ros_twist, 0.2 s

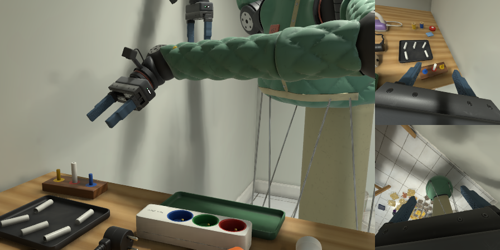R 439 -64 1121, 0 0 -100, 0 -100 0, 110. L 824 231 954, 80 23 -56, 28 -96 1, 77. Camera 992 1056 1117, -41 -89 -21, -91 42 0

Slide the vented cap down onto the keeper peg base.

right_twist: {linear: {x: 0.000, y: 0.000, z: 0.000}, angular: {x: 0.00, y: 0.00, z: 0.00}}
right_gripper: {position: 0.110}
left_twist: {linear: {x: -0.021, y: -0.003, z: 0.051}, angular: {x: 0.00, y: 0.00, z: 0.00}}
left_gripper: {position: 0.077}
